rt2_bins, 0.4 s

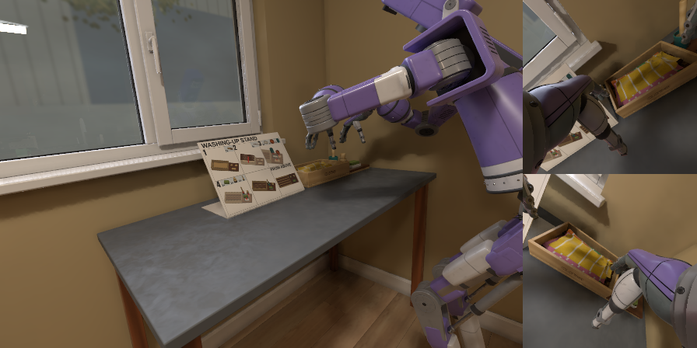R 516 -134 194, -1 -1 -100, 100 -3 0, 96, tips 15 -12 123, 21 106 124, 4 106 125, -13 107 122. L 522 84 194, -1 0 -100, -100 3 1, 96, tips 15 13 123, 21 -105 124, 4 -106 126, -13 -107 122. Base. Camera -163 968 329, 77 -60 -21, -63 -77 -8

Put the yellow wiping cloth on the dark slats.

0 104 129 133 128 128 128 0 128 128 128 128 128 128 128 128 128 128 128 128 104 137 134 129 126 128 0 128 128 128 128 128 128 128 128 128 128 128 128 128 128 128
